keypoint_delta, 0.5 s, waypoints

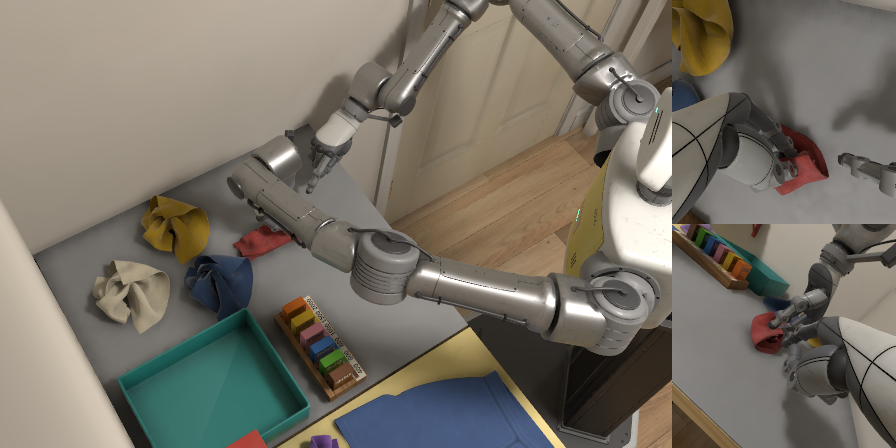R 57 1474 1037, -22 94 -25, -63 -34 -70, 0, tips 27 86 101, 32 119 131, 5 44 71, -10 41 63. L -3 1465 916, 61 79 2, 79 -61 3, 1, tips 17 -42 134, 25 -59 135, 6 -60 135, -11 -54 132. Base. Camera 1504, 5 85 52, 100 -6 0

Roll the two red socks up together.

R500500500t500500501i500500500m500500500r500500500 L497504500490508499496502499t501488496i498507497m500503499r500500500 B500500500
